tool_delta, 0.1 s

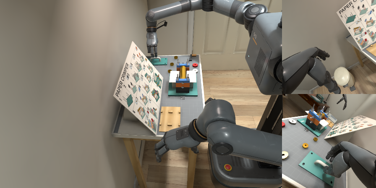R -8 740 1135, 0 100 -1, -15 -1 -99, 24, tips 17 26 123, 25 67 125, 6 67 125, -13 40 66. L 38 611 349, 0 100 0, 100 0 -9, 96, tips 17 13 122, 29 -106 123, 6 -107 125, -18 -107 121. Base. Camera 1609, -9 69 72, 99 14 0

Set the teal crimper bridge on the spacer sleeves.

R500501507500500500501t500499500i500500500m500500500r500500500 L500500500 B500500500
